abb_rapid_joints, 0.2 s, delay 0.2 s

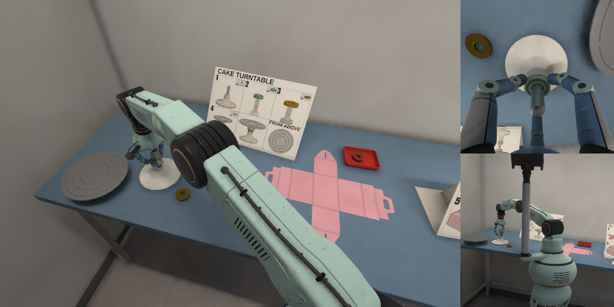R joints -21 65 37 -2 72 1, 655 255 90, 2 1 -100, 94 35 2, 41, tips 0 -28 146, 24 13 146, -26 15 146. Torso joints 315. Base. Head -20 47. Camera 44 183 708, 64 -23 -73, -34 -94 0
MoveAbsJ [-21.2,64.8,37.2,-1.8,72.3,1.2], vmax, fine, tool0;
g_MoveTo 40.8;
Set_thumb [0.0,-27.7,145.7];
Set_index [24.0,13.4,146.2];
Set_middle [-26.3,14.7,146.2];
Set_torso [315.3];
Set_base [0.0,0.0,0.0];
Set_head [-19.9,46.7];

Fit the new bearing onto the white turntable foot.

MoveAbsJ [-21.2,64.8,37.3,-1.8,72.2,1.2], vmax, fine, tool0;
g_MoveTo 54.0;
Set_thumb [0.0,-34.6,145.8];
Set_index [30.0,17.0,146.2];
Set_middle [-31.2,18.3,146.3];
Set_base [-0.2,0.0,0.0];
Set_head [-19.7,46.6];
